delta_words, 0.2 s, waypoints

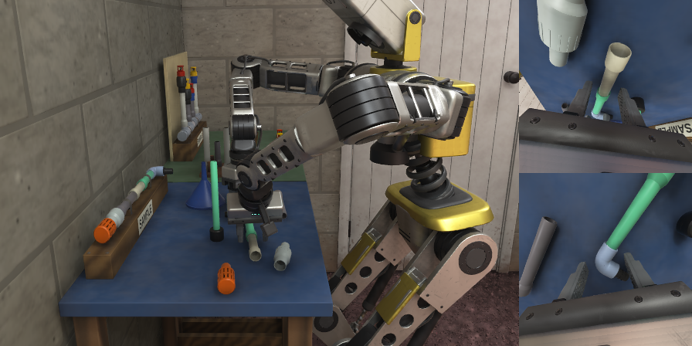R -45 444 1147, -1 100 1, -64 0 -77, 60. L -22 443 981, -6 86 50, -99 -1 -10, 44. Base. Camera 472, -1 29 96, 100 2 0

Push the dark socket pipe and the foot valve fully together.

R right 2 up 26 away 2 ccw 3 tipright 1 L right 5 up 25 near 19 cw 1 open 3 B500500500
